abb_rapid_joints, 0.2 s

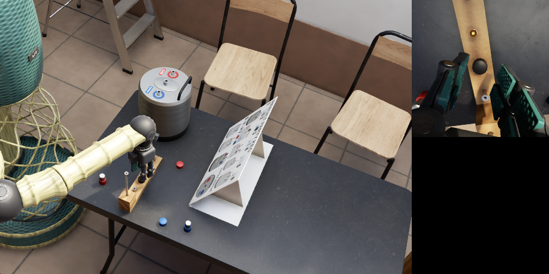R joints 76 46 91 111 78 85 7, 675 -149 86, 0 1 -100, 86 -52 -1, 42. Torso joints 645. Camera 1081 -1120 1535, -13 64 -76, 94 31 10
MoveAbsJ [76.4,46.1,91.2,111.5,78.3,85.2,6.9], vmax, fine, tool0;
g_MoveTo 41.5;
Set_torso [645.1];

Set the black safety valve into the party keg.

MoveAbsJ [75.6,46.0,90.3,110.9,77.2,83.9,6.8], vmax, fine, tool0;
